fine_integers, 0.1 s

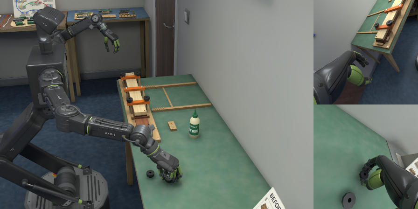R 484 -693 21, 0 0 -100, 92 -40 0, 25, tips 15 28 124, 24 68 125, 6 67 125, -10 40 64, -21 39 58. L 369 436 152, 0 1 -100, -82 58 0, 37, tips 15 -21 124, 23 -73 125, 6 -73 125, -10 -40 66, -22 -39 60. Base. Camera 235 -1685 916, 17 86 -48, 98 -20 0
48359,-69261,2088,26228,17260,1,2489,1531,2787,12378,2362,6810,12514,609,6741,12478,-988,4011,6417,-2108,3905,5792,36912,43571,15183,-14457,27878,91,3708,1530,-2072,12449,2337,-7261,12534,614,-7299,12501,-969,-4022,6595,-2170,-3898,5990,0,0,0

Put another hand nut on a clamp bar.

48359,-69217,2471,26225,17262,-5,892,1801,5343,11429,2156,5362,12112,564,5440,11976,-988,4010,6130,-2010,3904,5505,36918,43577,15180,-14458,27880,86,3677,1532,-2081,12450,2335,-7266,12533,616,-7304,12497,-970,-4022,6600,-2143,-3921,5985,-5,8,-1
